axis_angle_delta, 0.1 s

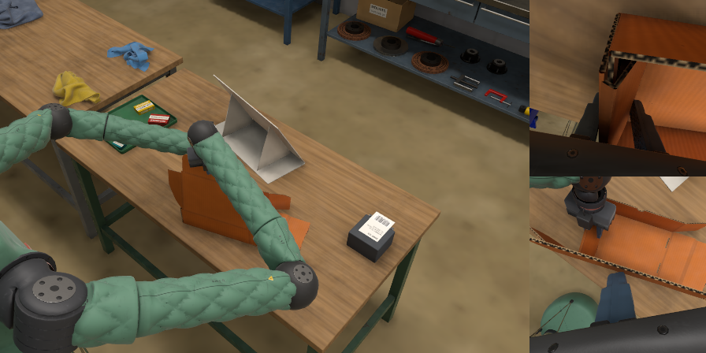R 753 -23 1084, 24 18 -95, 73 -69 5, 0. L 795 104 819, -40 -8 -91, 19 -98 0, 33. Base. Camera -77 -874 2251, 56 42 -71, 61 -79 1

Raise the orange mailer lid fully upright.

right position: 0.1 0.0 0.0; gripper: 0.0
left position: -0.1 0.1 -0.4; rotation: 0.96 0.14 -0.25 0.5; gripper: 3.2
base: 0.0 0.0 0.0
